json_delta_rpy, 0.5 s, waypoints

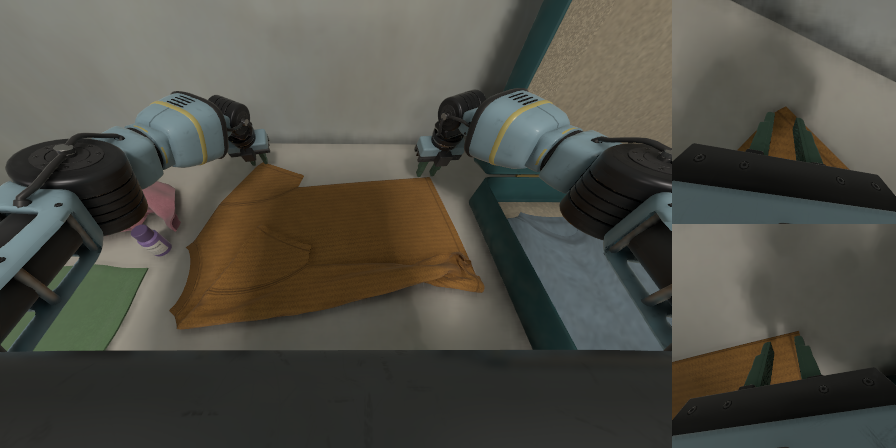R 709 -272 36, 19 0 -98, 7 -100 1, 30. L 768 243 31, 40 0 -92, 13 -99 5, 27. Base. Head 0 54. Camera 190 0 492, 58 0 -81, 0 -100 0

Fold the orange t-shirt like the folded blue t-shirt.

{"right": {"position": {"x": 0.6, "y": -0.2, "z": -13.4}, "rotation": {"roll": 0.0, "pitch": -0.2, "yaw": -0.1}}, "left": {"position": {"x": 0.8, "y": 0.4, "z": -12.5}, "rotation": {"roll": 0.0, "pitch": -0.2, "yaw": 0.0}}, "base": {"forward": -0.1, "left": 0.0, "turn_left": 0.0}}
